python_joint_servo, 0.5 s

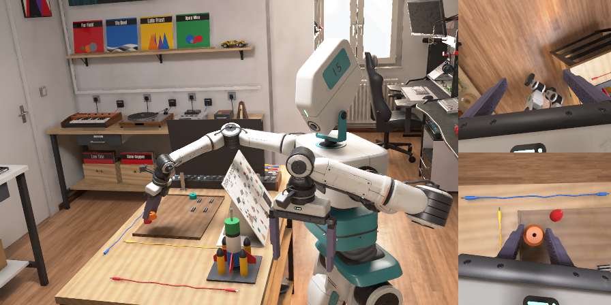R joints 102 41 -121 58 -92 63 61, 664 -463 89, 31 -28 -91, -66 -75 0, 49. L joints 149 72 -123 105 -67 109 -103, 365 393 283, 0 0 -100, 70 -71 0, 128. Torso joints 381. Base. Camera 780 1282 890, -25 -92 -31, -96 29 -7
right.servo_j([1.784, 0.715, -2.108, 1.006, -1.604, 1.096, 1.060])
right.gripper.move(0.049)
left.servo_j([2.600, 1.248, -2.139, 1.839, -1.164, 1.897, -1.797])
left.gripper.move(0.128)
torso.move(0.381)
base.move(0.000, 0.000, 0.000)

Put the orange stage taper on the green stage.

right.servo_j([2.007, 0.752, -2.150, 1.449, -1.657, 1.263, 1.409])
right.gripper.move(0.047)
